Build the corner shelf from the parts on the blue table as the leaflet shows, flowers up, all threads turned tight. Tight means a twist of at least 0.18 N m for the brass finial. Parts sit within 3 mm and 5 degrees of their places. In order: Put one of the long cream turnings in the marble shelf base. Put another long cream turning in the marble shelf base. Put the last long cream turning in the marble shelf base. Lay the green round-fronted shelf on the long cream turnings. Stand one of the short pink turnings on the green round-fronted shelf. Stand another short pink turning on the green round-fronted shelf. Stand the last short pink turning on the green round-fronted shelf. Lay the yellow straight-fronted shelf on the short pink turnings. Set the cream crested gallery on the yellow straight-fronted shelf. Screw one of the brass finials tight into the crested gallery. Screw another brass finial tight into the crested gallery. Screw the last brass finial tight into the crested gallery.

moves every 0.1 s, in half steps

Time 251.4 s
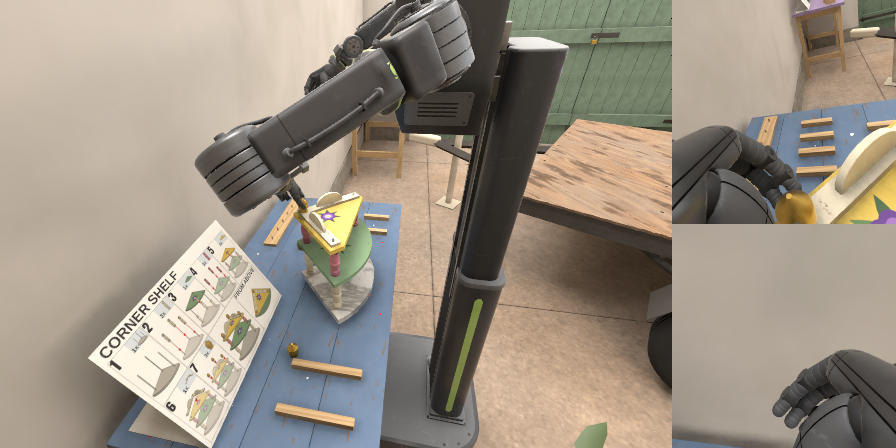C534 R478565541475584452411500546030t513518604i517561605m503560605r490561602l476562592e575493553 L472613444540591512527501404020t514478604i521445605m504446605r492464547l482465543e469545348

Lt500501500i500499500m500499500
Lt500501500i501499500m500498500
L504500499t499501499i500498499m500497500
Lt499503500i500497500m500496500
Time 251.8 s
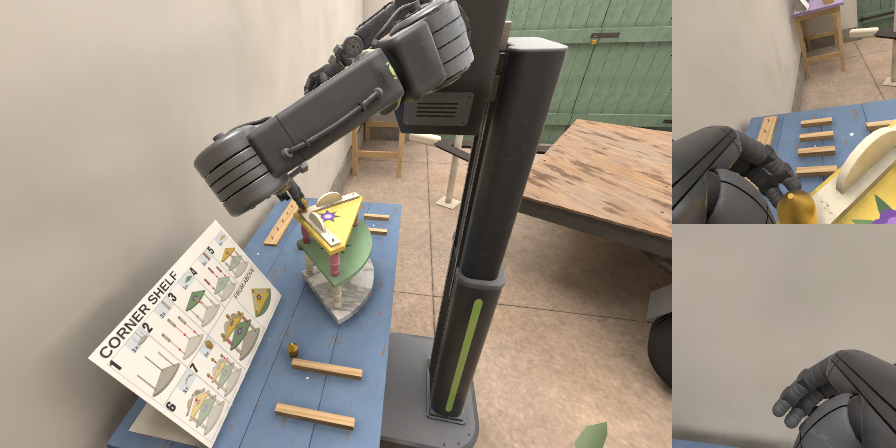C534 R478565541475584452411500546030t513518604i517561605m503560605r490561602l476562592e575493553 L472613444540591512527501404025t514481605i521442606m504444605r492464547l482465543e469545348

Lt499506499i499494499m500494500r500501503l500500502
Lt499504500l500502504
Lt499502500i499497500m501496500r500503504l500501503
Lr500501505l501502504
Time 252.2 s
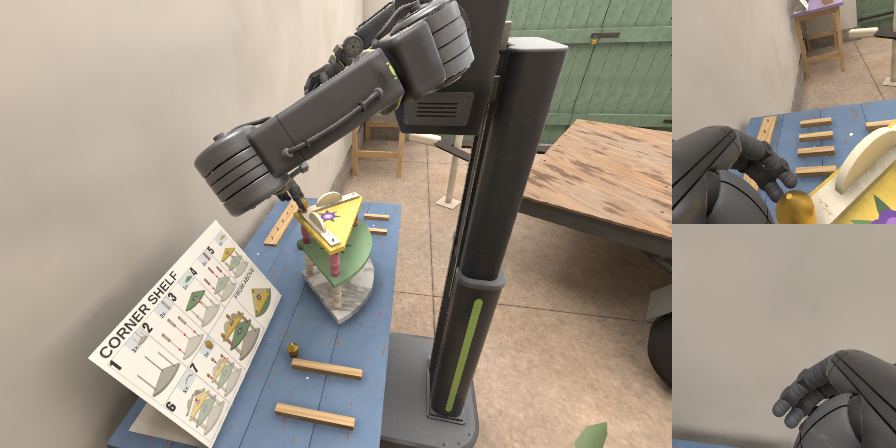C534 R478565541475584452411500546030t513518604i517561605m503560605r490561602l476562592e575493553 L472613445540591511526501404034t513485604i520437605m504439605r492465550l482466546e469545349

Lt500499500l501501503
Lt500499500i500501500
Lr500500502
Ll500500501
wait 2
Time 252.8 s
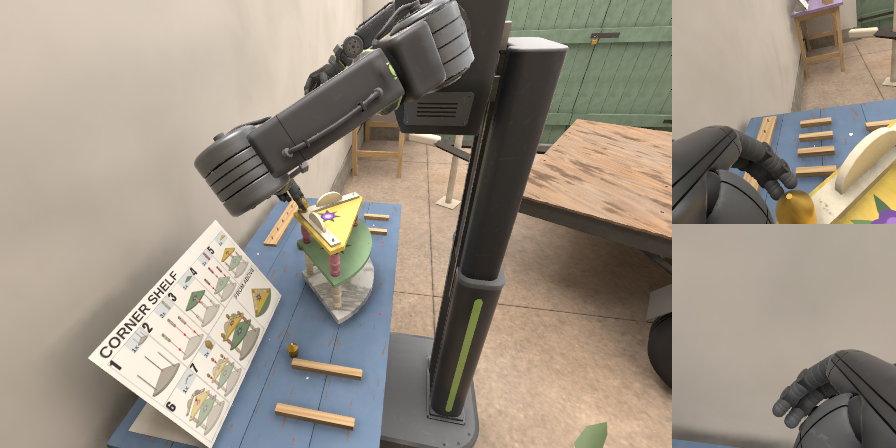C534 R478565541475584452411500546030t513518604i517561605m503560605r490561602l476562592e575493553 L472613444540591511526501404034t513484604i520438605m505437605r492467555l482467550e469545349

L501480497500504500500t500503500i500497500m500497500
L500460494
L496440478501506502500
L493432458500508504500
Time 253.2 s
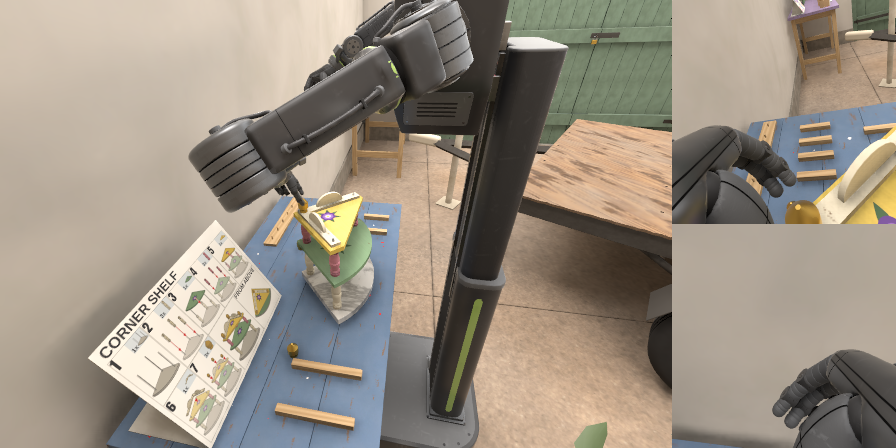C534 R478566541475584452411500546030t513518604i517561605m503560605r490561602l476562592e575493553 L471606443540591510524501403040t513487604i520435605m505435605r492467555l482467550e469543347

L492452422501516508500
L493484394500522513500
L495516376501526515500
L495536372502528516500e554490427
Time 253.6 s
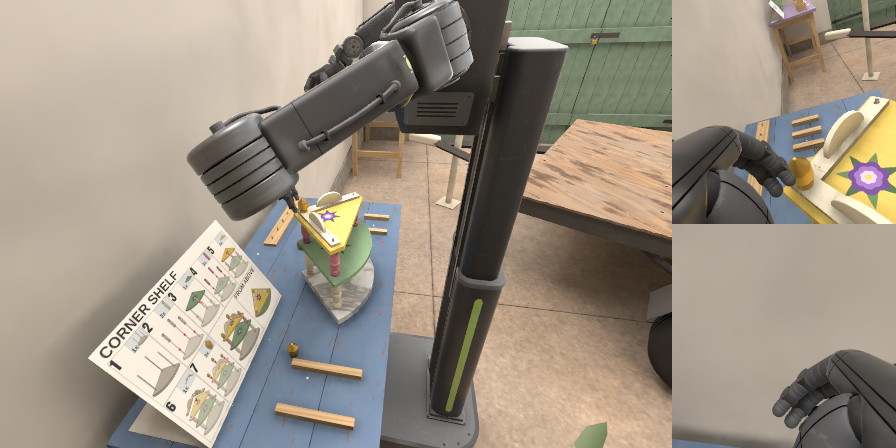C534 R478565541475584452411500546030t513518604i517561605m503560605r490561602l476562592e575493553 L470603428535594507514502401040t513487604i520435605m505434605r492467555l482467550e474538335

L496556380502528516500e551498441
L497574388501530519500e545508456
L497588399501528519500e536518472
L498598407501528519500
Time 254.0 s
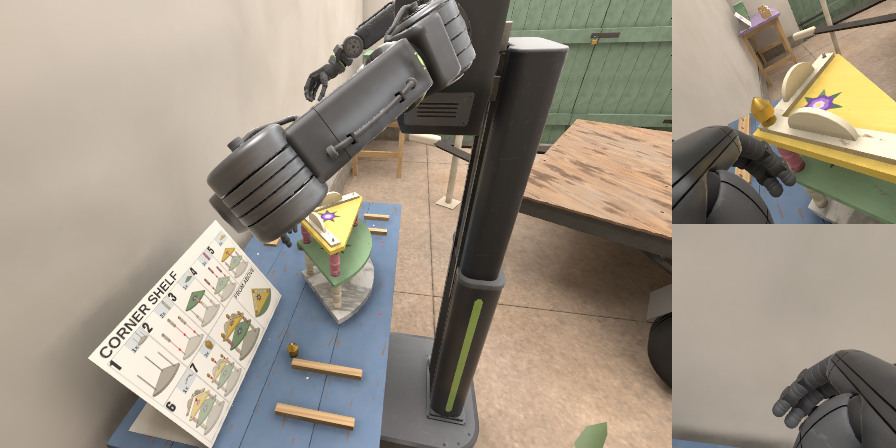C534 R478565541475584452411500546030t513518604i517561605m503560605r490561602l476562592e575493553 L468616407524597503495504400040t513487604i520435605m505434605r492467555l482467550e482539326

L499606415500528517500
L501610421500528517500
L500614425501528519500
L500616430501528519500
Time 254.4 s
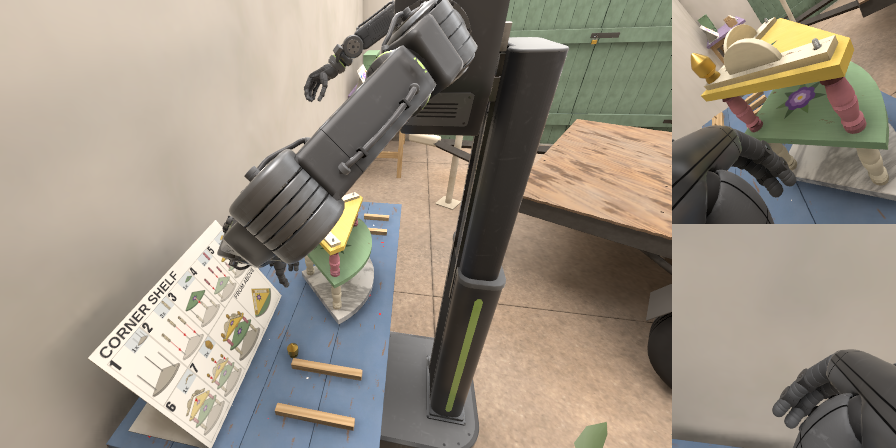C534 R478565541475584452411500546030t513518604i517561605m503560605r490561602l476562592e575493553 L467635394515599501478504402040t513487604i520435605m505434605r492467555l482467550e487545325

L500618432501528519500
L498616432501526519500e511556530
L499612434500526517500
L499604441500524517500
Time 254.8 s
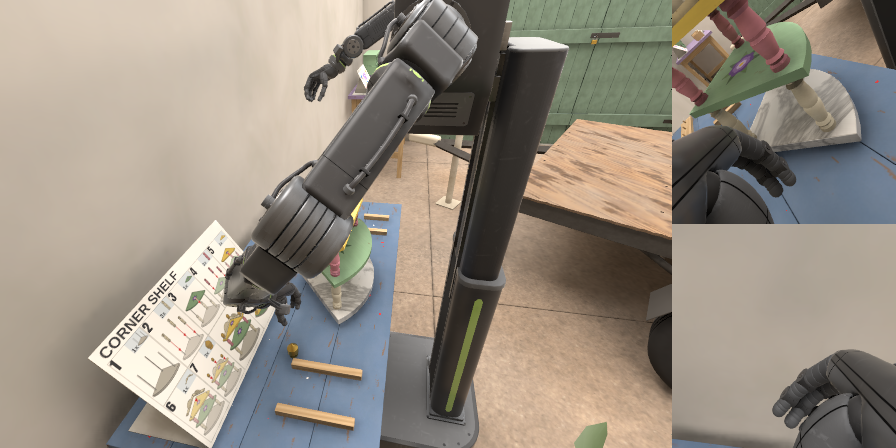C534 R478565541475584452411500546030t513518604i517561605m503560605r490561602l476562592e575493553 L466655382505600500463502407040t513487604i520435605m505434605r492467555l482467550e489555330

L502584452500520513500
L502560465500514511500
L501532478
hold
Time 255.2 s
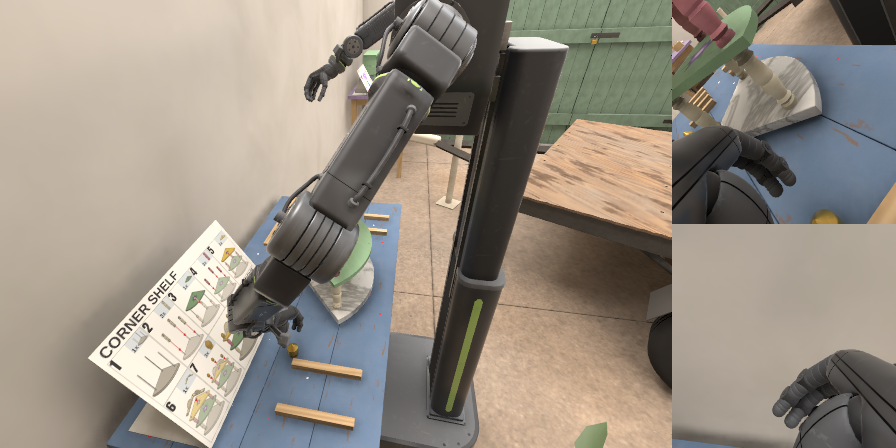C534 R478565541475584452411500546030t513518604i517561605m503560605r490561602l476562592e575493553 L466665377500600500456500410040t513487604i520435605m505434605r492467555l482467550e491562335

L500504496
hold
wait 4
L501500502
L499500503
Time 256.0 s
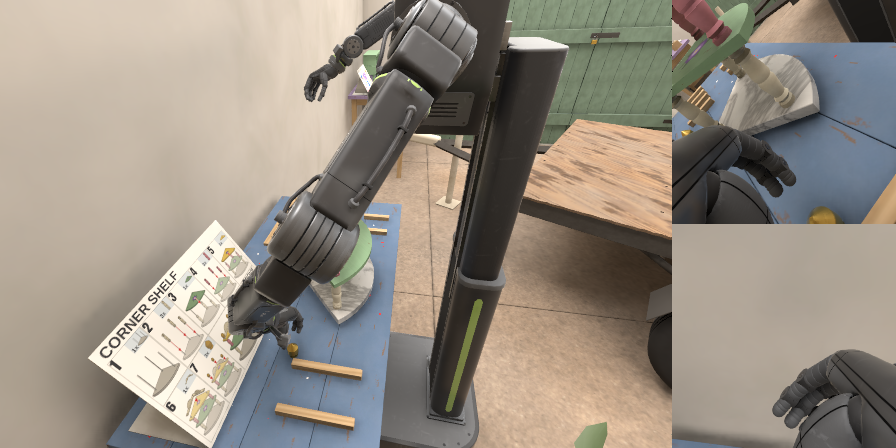C534 R478565541475584452411500546030t513518604i517561605m503560605r490561602l476562592e575493553 L466666377500600500456500410040t513487604i520435605m505434605r492467555l482467550e491563335

hold
hold
hold
hold
L504512499
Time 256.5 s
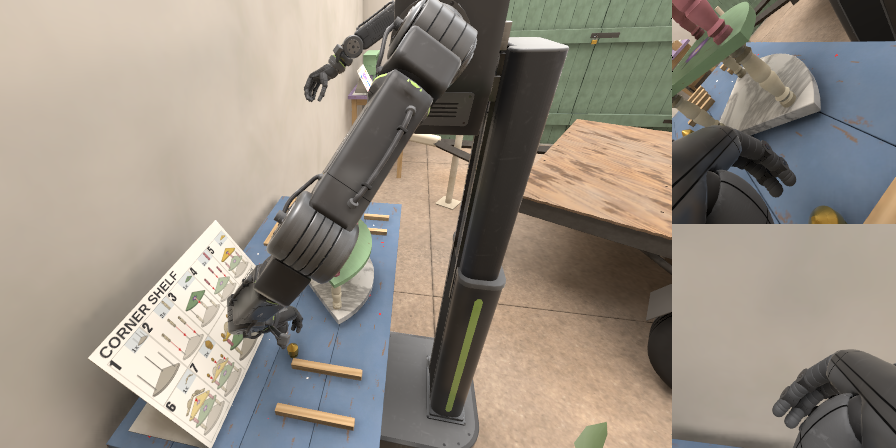C534 R478565541475584452411500546030t513518604i517561605m503560605r490561602l476562592e575493553 L466666377500600500456500410040t513487604i520435605m505434605r492467555l482467550e491563336

L504526499
L504540499
L503548497
L503546497
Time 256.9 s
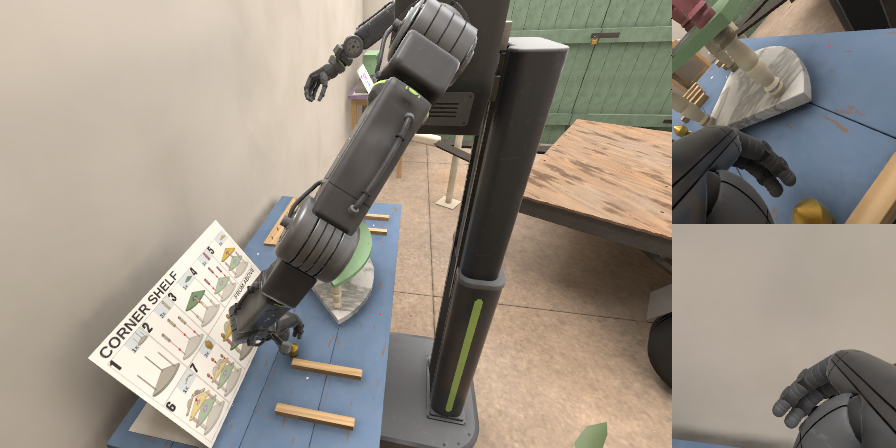C534 R478565541475584452411500546030t513518604i517561605m503560605r490561602l476562592e575493553 L466671377500600500456500410040t513487604i520435605m505434605r492467555l482467550e492568341

L504538499
L504524499
hold
hold
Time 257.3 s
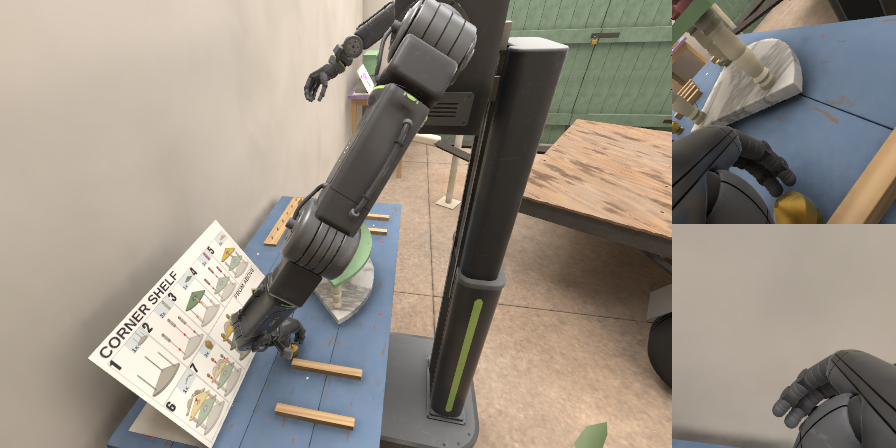C534 R478565541475584452411500546030t513518604i517561605m503560605r490561602l476562592e575493553 L466677377500600500456500410040t513487604i520435605m505434605r492467555l482467550e493572346

Lt500497500i500503500m500502500
Lt500495500i500505500m500504500
Lt500495500i500505500m500504500
Lt500496500i500505500m500504500
Lt500496500i500505500m500504500
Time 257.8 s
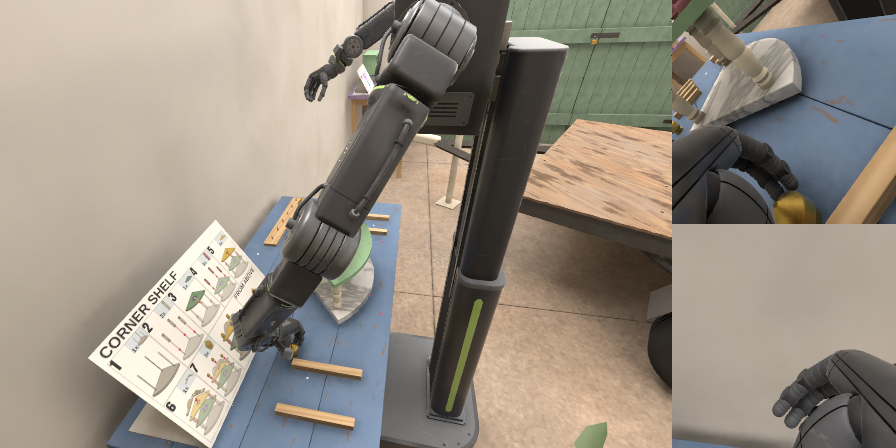C534 R478565541475584452411500546030t513518604i517561605m503560605r490561602l476562592e575493553 L466677377500600500456500410030t513482604i520440605m505439605r492467555l482467550e493572346

Li500505500m500504500
Lt500497500i500505500m500504500
Lt500496500i500505500m500504500
Lt500501500i500501499m500504500
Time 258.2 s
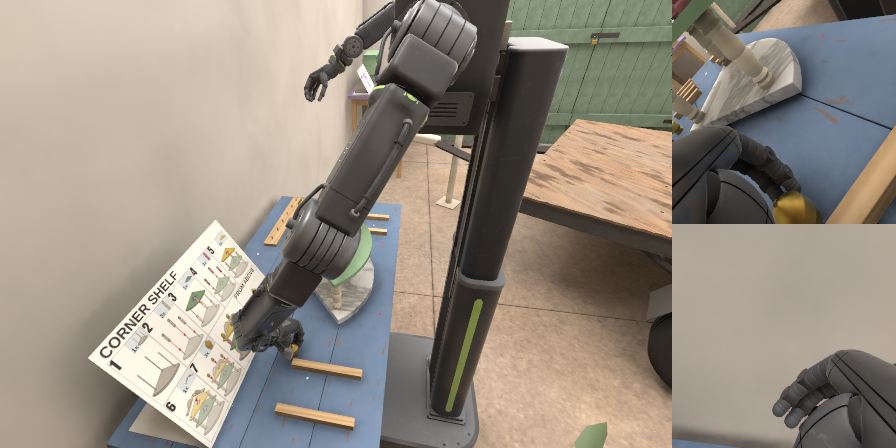C534 R478565541475584452411500546030t513518604i517561605m503560605r490561602l476562592e575493553 L466677377500600500456500410023t513480604i520445606m505443605r492467555l482467550e493572346

Li500500499m500502500
Lt500495499i499504499
Lt501489498i499506499m500502499r500500498l500500498
Lt500491498i499505499m500501499
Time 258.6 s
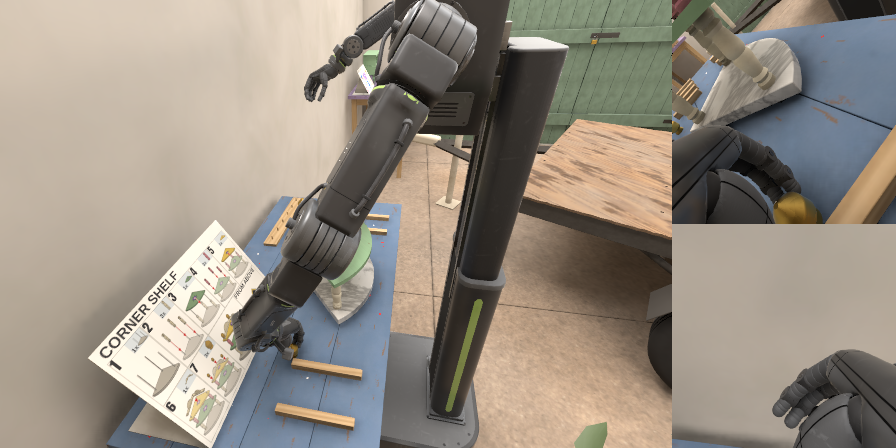C534 R478565541475584452411500546030t513518604i517561605m503560605r490561602l476562592e575493553 L466677377500600500456500410022t513480604i520446605m505444605r492467555l482467549e493572346

Lt500491498m500502499r500500497l501500498
Li499505499l501499498
Lm500503499r500500498
Lt501491498r500500498l500500498
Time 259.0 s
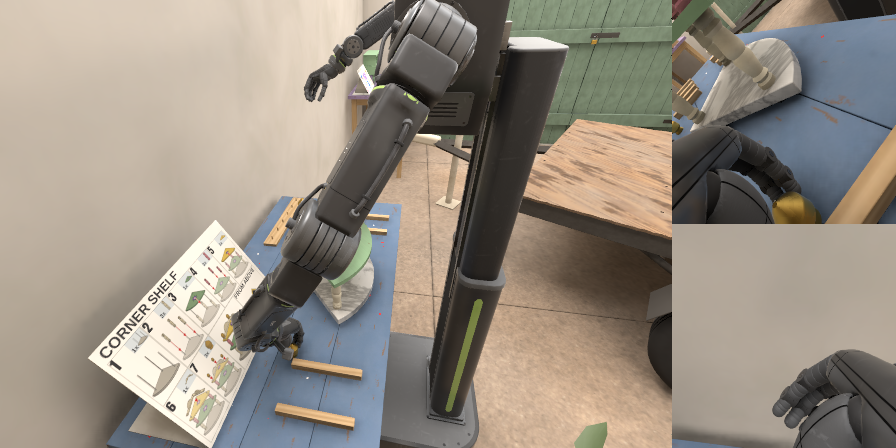C534 R478565541475584452411500546030t513518604i517561605m503560605r490561602l476562592e575493553 L466677377500600500456500410022t512479604i520446606m505444605r492467552l483466546e493572346

Lr500500498l500500498
Lt502491498i499506498r500500498
L500490500m500504499r500500498l500500498
L500472500t502490498r500500498e491476469
L502444499r500499498l500499499e490454444
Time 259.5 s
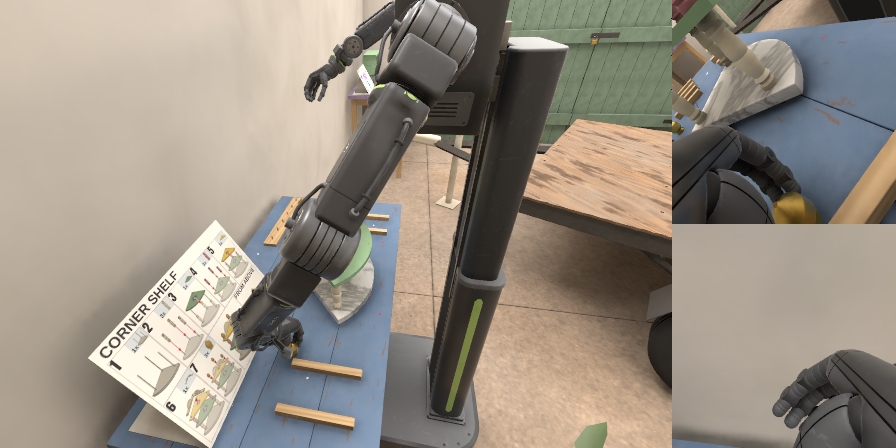C534 R478565541475584452411500546030t513518604i517561605m503560605r490561602l476562592e575493553 L466675377500600500456500410021t513479604i520446605m505444605r492467549l482467544e492570344

L504416500503502501500l500499499e489432423
L508392504502504499500t501488497i499507498
L512376508502506499500r499499499l500499499
L516366513502506499500
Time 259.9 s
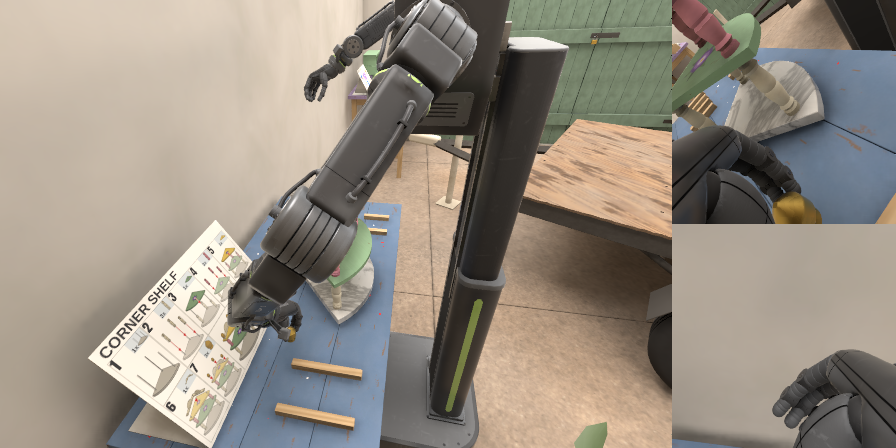C534 R478565541475584452411500546030t513518604i517561605m503560605r490561602l476562592e575493553 L467662377499600500455499411021t513479604i520446605m505444605r492466548l482466543e490557331

L516362515502508499500m499504498
L519360516501508497500
L518360519501510497500e508420452
L521362522500510500500r500499499e511426460
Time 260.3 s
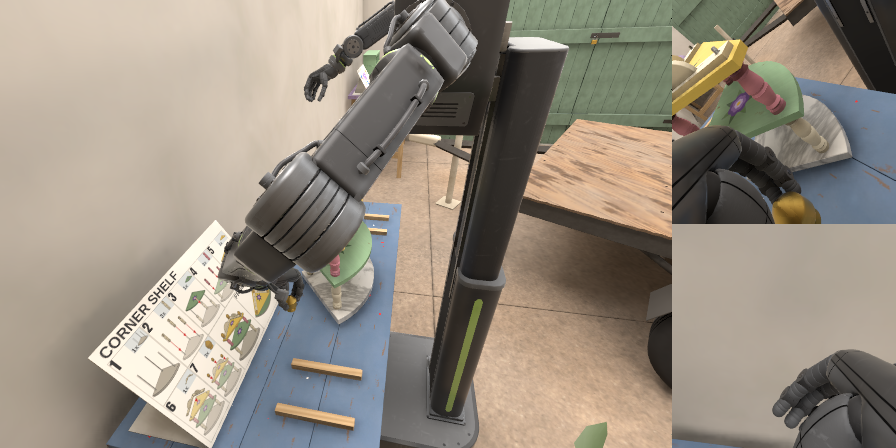C534 R478565541475584452411500546030t513518604i517561605m503560605r490561602l476562592e575493553 L470636381499600500450500413021t513479604i520446605m505444605r491465547l482465543e492543320

L524364525500510500500e514436467
L531370533501510497500e514446474
L540376545501510497500
L553396562501512497500
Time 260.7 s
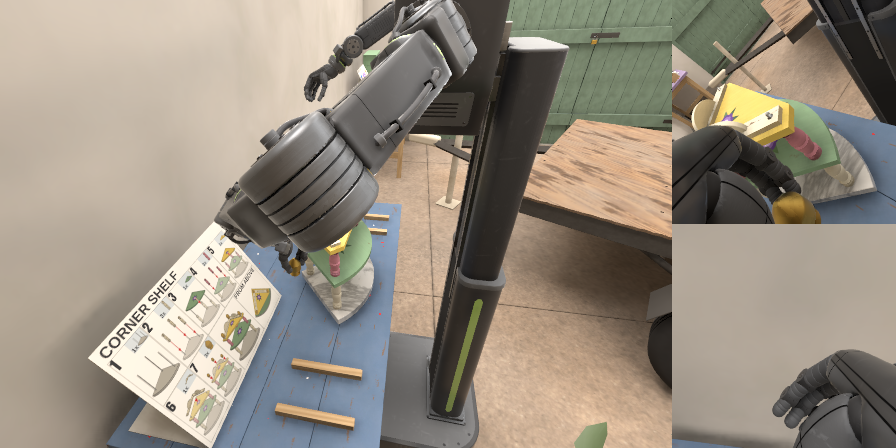C534 R478565541475584452411500546030t513518604i517561605m503560605r490561602l476562592e575493553 L474613386499600500445500416021t513479604i520446605m504444605r491464547l482465543e494533315

L568424579500512500500
L576454591500510500500
L580480596502510499500
L574494586
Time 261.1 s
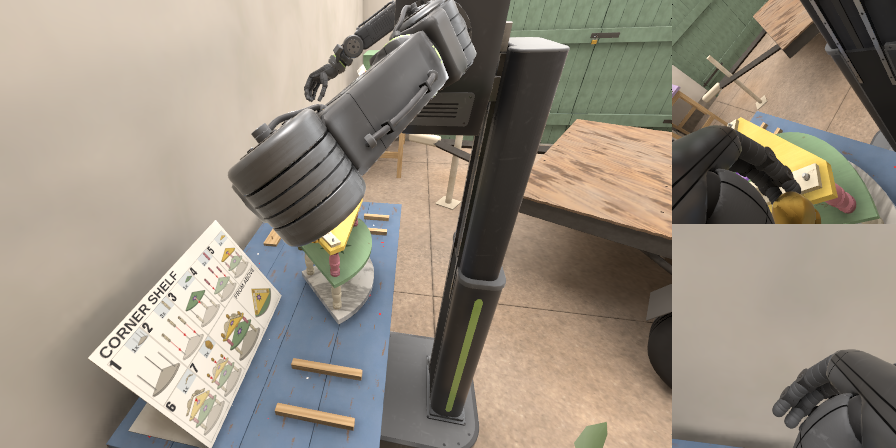C534 R478565541475584452411500546030t513518604i517561605m503560605r490561602l476562592e575493553 L486604401499600500440499420021t513479604i520446605m504444605r491464547l482465543e490534317

L558502566502506499500
L539502543
hold
hold
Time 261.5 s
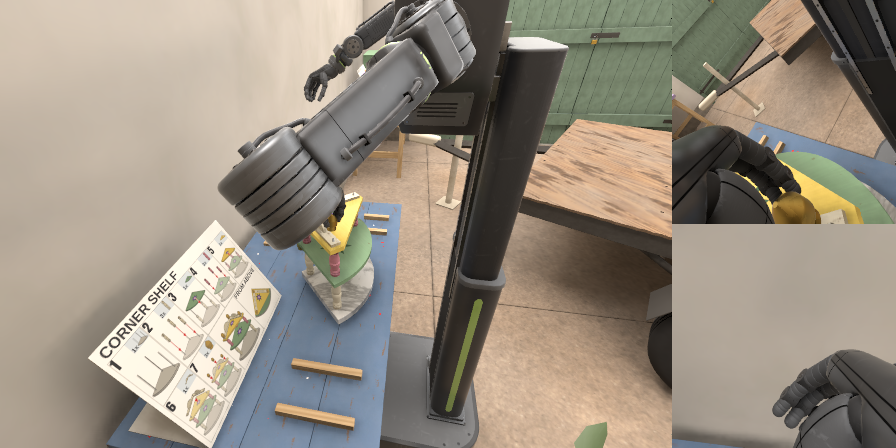C534 R478565541475584452411500546030t513518604i517561605m503560605r490561602l476562592e575493553 L494604410499600500438500421021t513479604i520446605m504444605r491464547l482465543e486539323

hold
hold
L502512495
L504526492
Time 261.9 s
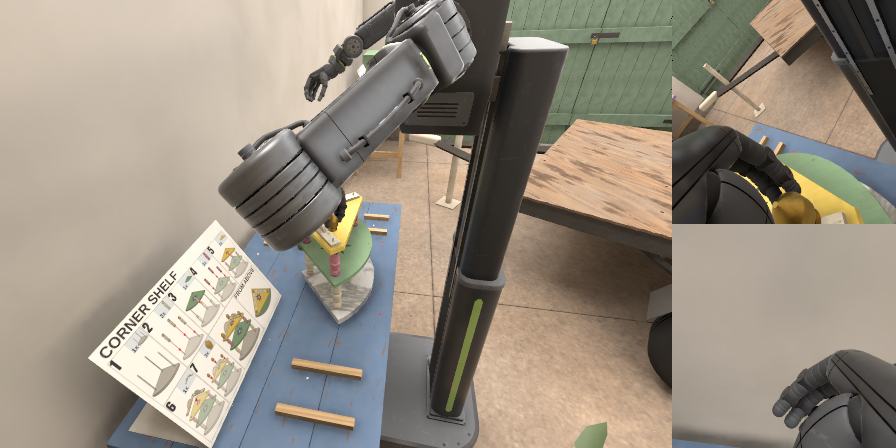C534 R478565541475584452411500546030t513518604i517561605m503560605r490561602l476562592e575493553 L494605410499600500438500421021t513479604i520446605m504444605r491464547l482465543e486539323

L504532492
L502530495
L502526495e496504506
L501520497
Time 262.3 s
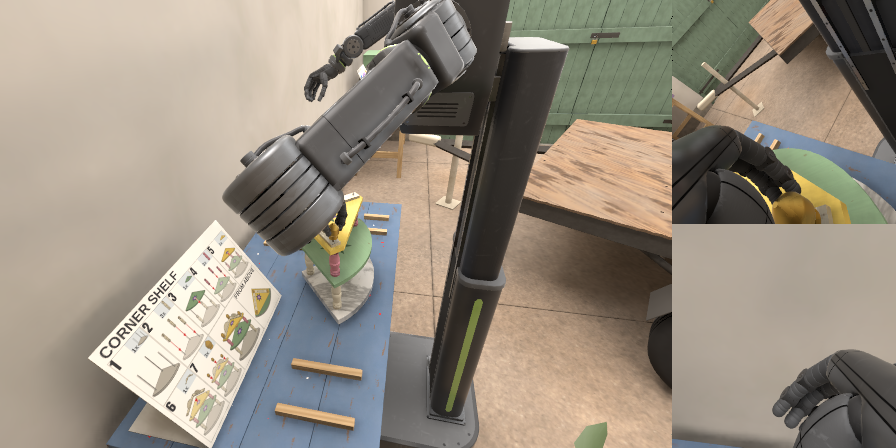C534 R478565541475584452411500546030t513518604i517561605m503560605r490561602l476562592e575493553 L494610409500600500438500421021t513479604i520446605m504444605r491464547l482465543e486541323

L501512497
hold
hold
hold
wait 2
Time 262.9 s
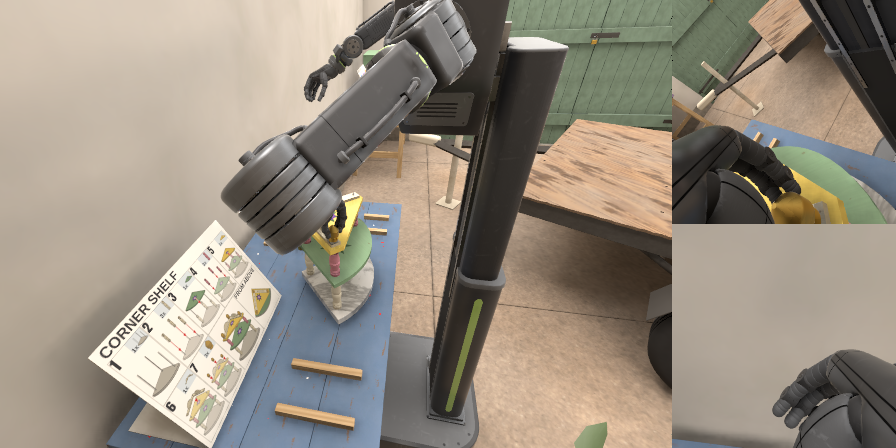C534 R478565541475584452411500546030t513518604i517561605m503560605r490561602l476562592e575493553 L494612409499600500438500421021t512479604i520446605m504444605r491464547l482465543e486541324

L502498499499516498500
L500498500499536498500
L500500500499572498500
L500500500500602500500
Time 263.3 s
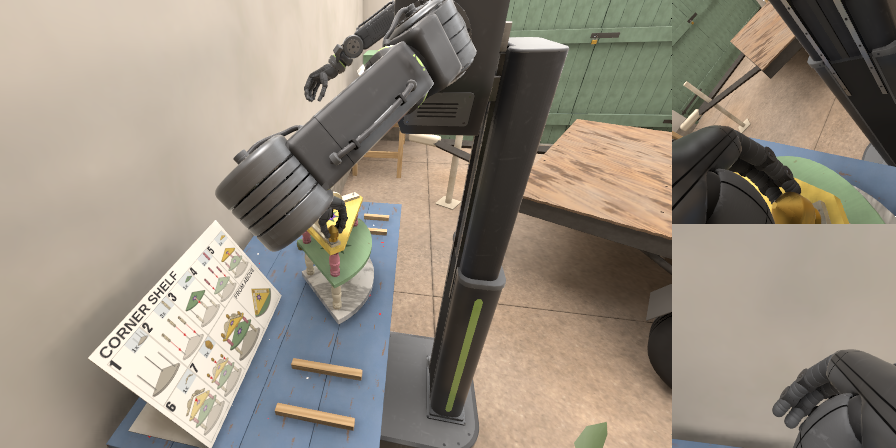C534 R478565541475584452411500546030t513518604i517561605m503560605r490561602l476562592e575493553 L494612409500600500425500434021t513479604i520446605m504444604r491464547l482465543e483542327

L500498500500622500500e424504594
L501498502500632500500i499508498m501503500e407476617
L503498501500634500500e396442641
L503498501500636500500t499489498e399418661
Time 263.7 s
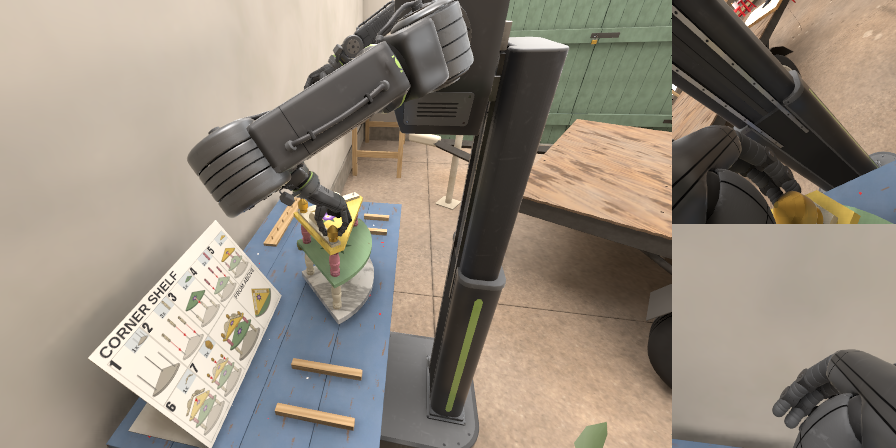C534 R478565541476585453411500546030t513518604i517561605m503560605r490561602l476562592e575492553 L494612409500600501400500502021t515479604i520446605m505445605r491464547l482465543e469540345

L502498499498636501500e415402679
L500498500498636501500t496488497e439404687
L499498498499634503500e466418679
L499500498499634503500
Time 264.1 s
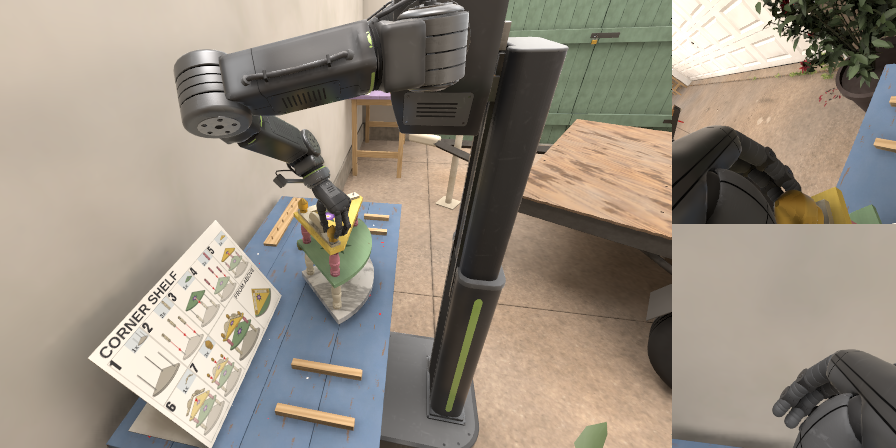C534 R478565541476585452411500546030t513518604i517561605m503560605r490561602l476562592e575492553 L494612409501600501431500573021t515479604i520445606m506445605r491464547l482465543e457524374

L502500499498636501500
L502498499498636501500e515462637
L502498499500636500500e522472622
L502498499501628502500e523484598
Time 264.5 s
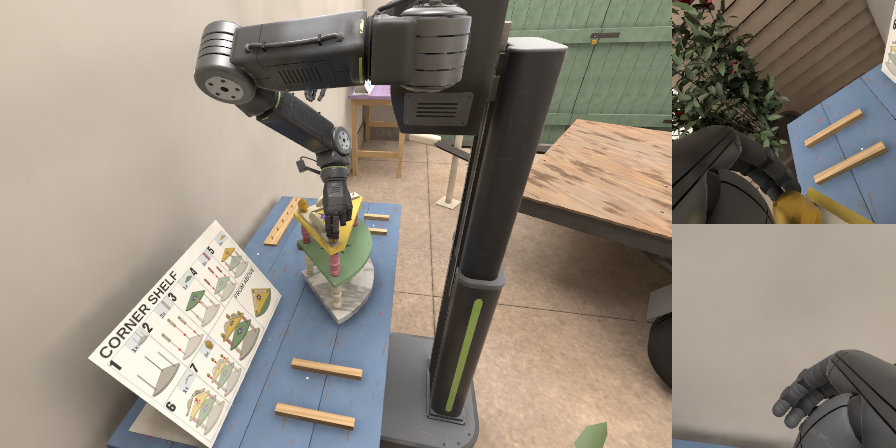C534 R478565541476585452411500546030t513518604i517561605m503560605r490561602l476562592e575492553 L494612409501600500504500600021t513478604i520445606m505444605r491464547l482465543e458518396

L504498500500596500500
L504500499500556500500t499493498i499507498
L504500499500506500500t500498499i500503499m500502499
L504500499500464500500t500501500i500499500m500500499
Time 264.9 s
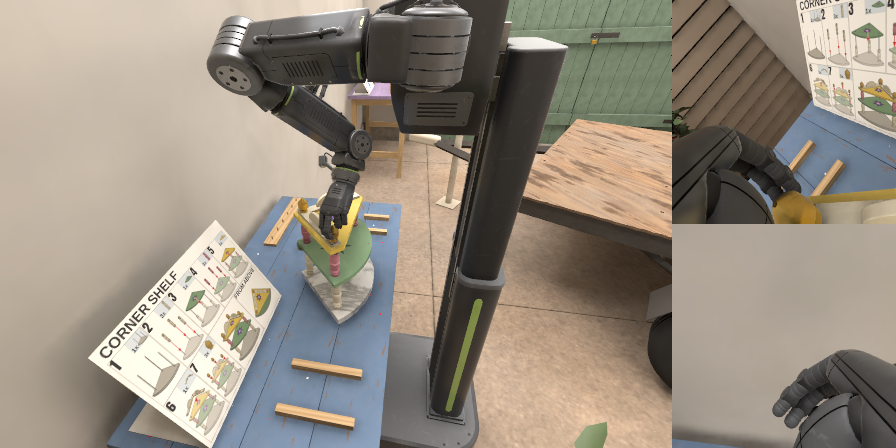C534 R478565541475584452411500546030t513518604i517561605m503560605r490561602l476562592e575492553 L494612409500600499543500590022t512479604i520445606m505444605r491464547l482465543e460518404

L504500499502422499500t500501500m500499500e487502454
L504500499502394499500t500502500i499498500m500498500
L502500499500378500500t501503500i499498500m500497500
L501500497500372500500t501504500i499497500m500496500
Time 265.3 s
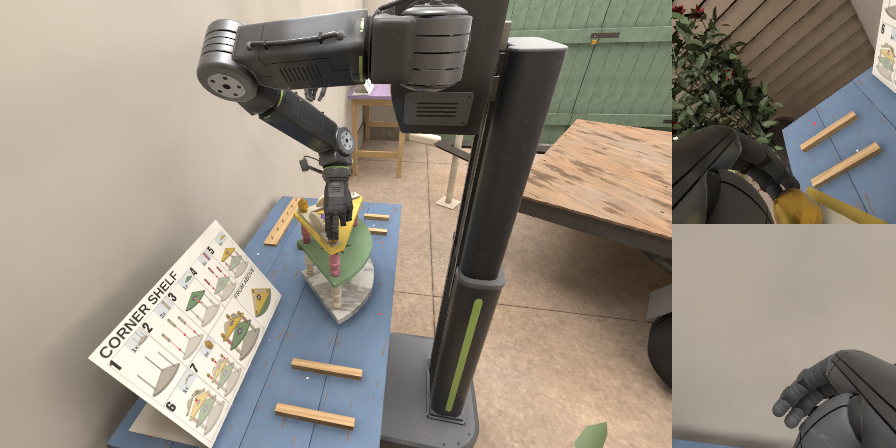C534 R478565542475584452411500546030t513518604i517561605m503560605r490561602l476562592e575492553 L494612409500600500490500600027t512481604i520442606m506441605r491464547l482465543e458519393

L501498497500370500500t500502500e491514395
L501498497500370500500
L501500497500370500500i500498499r500500503l500501503
L501500497502370499500r500501503e519532361
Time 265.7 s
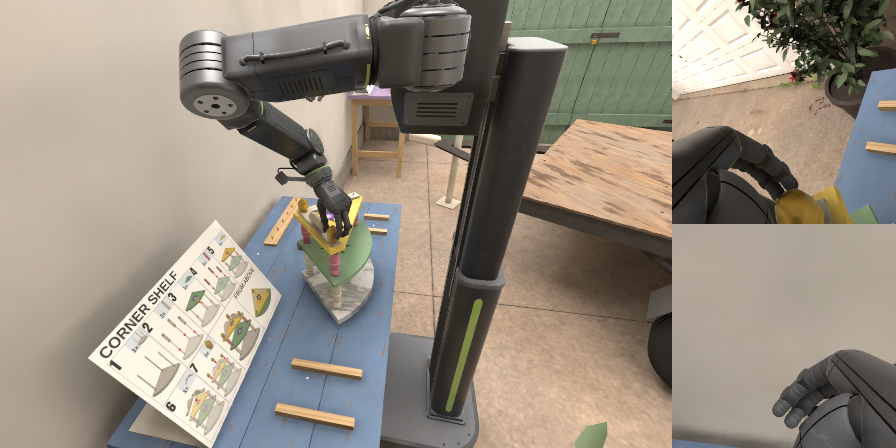C534 R478565541475584452411500546030t513518604i517561605m503560605r490561602l476562592e575492553 L494611409500600500424500565031t512483604i519440606m506438605r491464547l482465543e456521375

L501500497500372500500i501499500r500502506l501502505e534546349
L500500496500370500500m500501500r500500504l500500503
L502500493500370500500r500500503
L502500495502370499500r500500502l500500501
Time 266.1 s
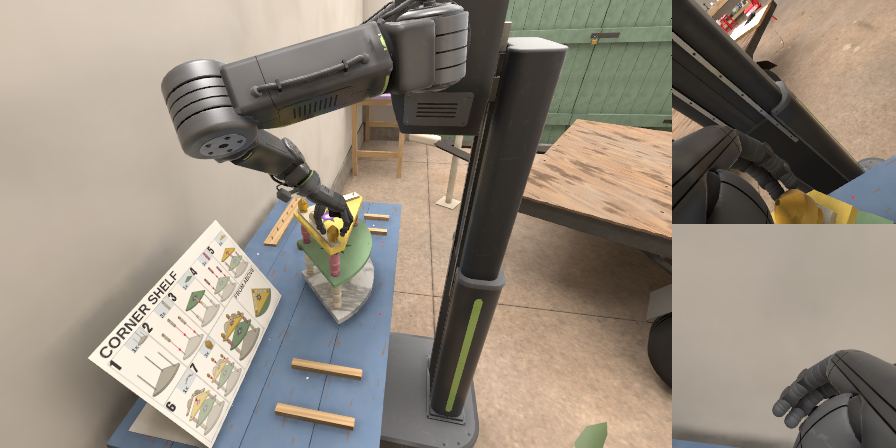C534 R478565541475584452411500546030t513518604i517561605m503560605r490561602l476562592e575493553 L494612409500600499400500493032t512483604i520438606m506439605r492465553l482466548e463527350

L503500497502372499500r500500502l500500501e568512379
L502498499502376499500t500498501i500504500m500503500r500501502l501501502
L502498499502406499500t500496501i500506500m500505500
L504498499502440499500t500495500i500507500m500505500
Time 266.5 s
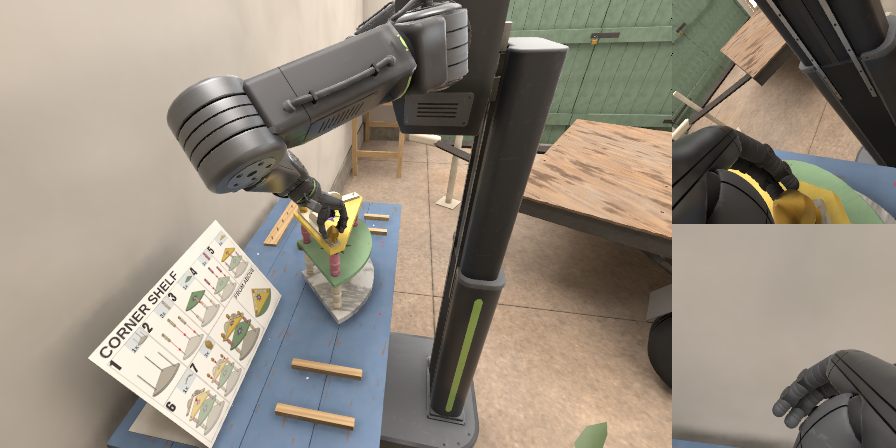C534 R478565541475584452411500546030t513518604i517561605m503560605r490561602l476562592e575493553 L494612409501600499429500430027t512481605i520442606m506442605r492466555l482467549e473529333

L504498499503472501500t500494500i500507500m500505500e523506475
Lt500496500i500503500m500501500
Lt501494499i499503499m500502499
Lt502490497i498505498m499504498r500499498l500500499
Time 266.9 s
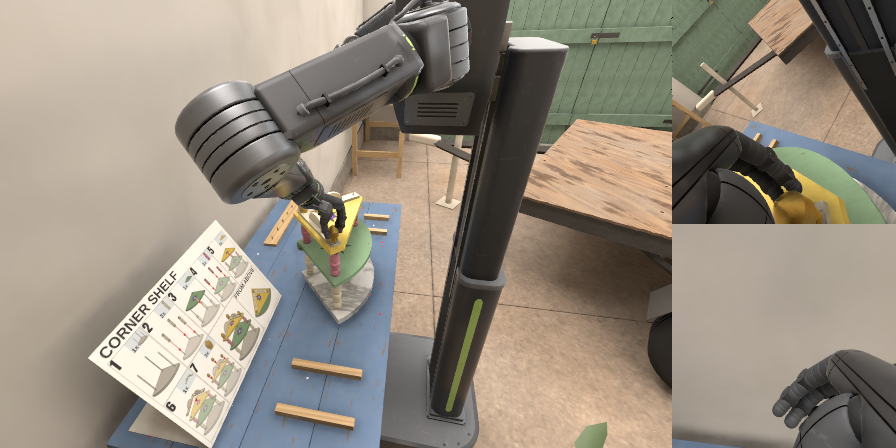C534 R478565541475584452411500546030t513518604i517561605m503560605r490561602l476562592e575493553 L494611409500600500438500422023t512479605i521445606m506444606r492466555l482467550e476529329

L502500499t502486496i498507497m499506497r500500497l500500498
hold
L502500499500524500500i499508498m500506498r500500498l501500498
L502500499500568500500r500500498l501499498
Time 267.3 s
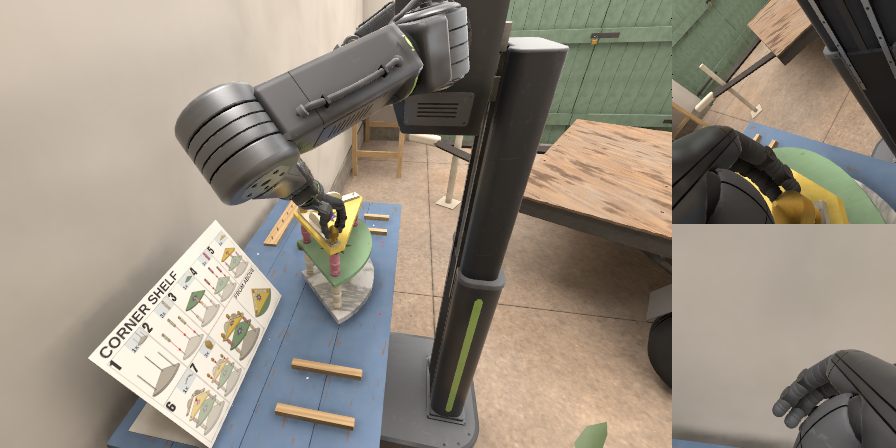C534 R478565541475584452411500546030t513518604i517561605m503560605r490561602l476562592e575493553 L494612409500600500435500424021t512478605i520445605m505445605r492466552l482467547e475530330

L502500499500608500500r500500498
L502498499500630500500
L502498499500638500500t500487497r500500498l500500498e437504617
L502498499500642500500
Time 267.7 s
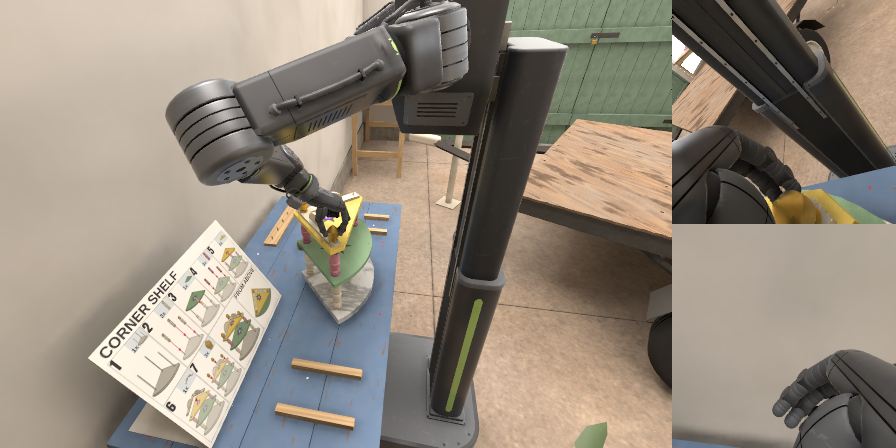C534 R478566541476584452411500546030t513518604i517561605m503560605r490561602l476562592e575493553 L494612409500600500402500482021t513478605i520445606m505445605r492466550l482466546e466531344

L502498499500642500500e448492636
L503498501500642500500r500499498l500500498e453472650
L503498501498642501500e460446668
L502498499498642501500e475432680
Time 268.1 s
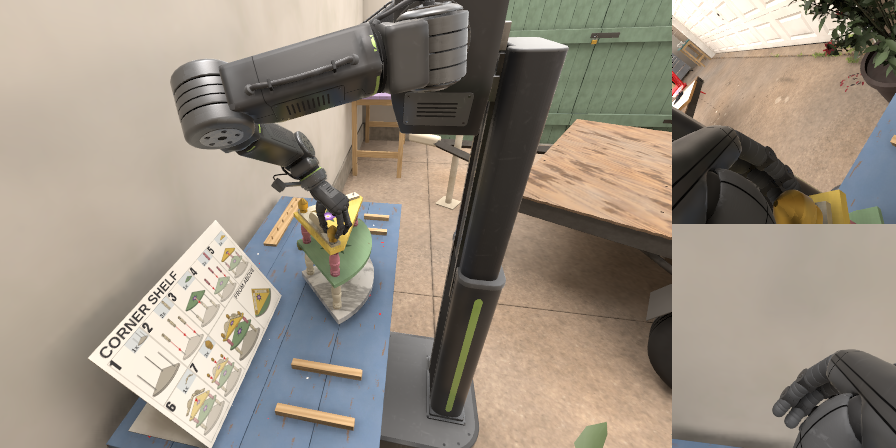C534 R478565541476585453411500546030t513518604i517561605m503560605r490561602l476562592e575492553 L494612409501600501420500560021t514478605i520445606m505445605r492466548l482466543e458527368

L502498499499642503500t497487497r500499499l500499500e493444665
L501498497499642503500e509462646
L501498497501642502500
L501500497500642500500e521488603
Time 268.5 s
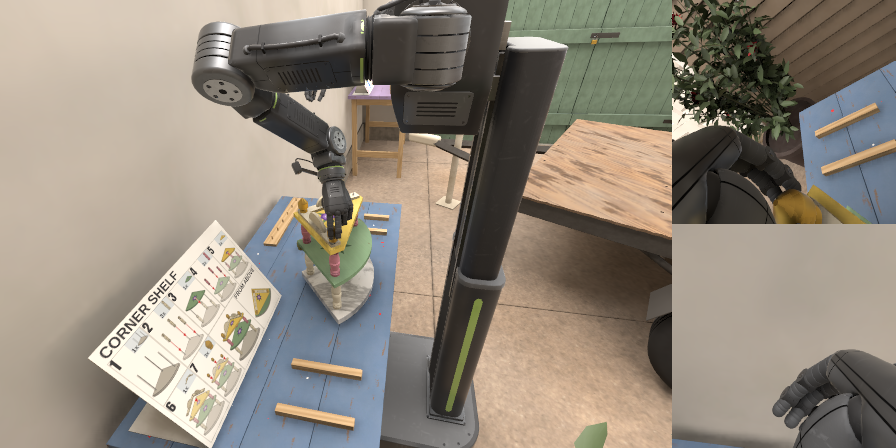C534 R478565542475584452411500546030t513518604i517561605m503560605r490561602l476562592e575492553 L494612409500600500491500600021t513478605i520444606m505445605r492465547l482465543e457519393

L504498499500620500500
L504498499500582500500
L504498499501530502500t499494498i499504499m500503499
L504500499501484502500t500501500i500501500m500501500
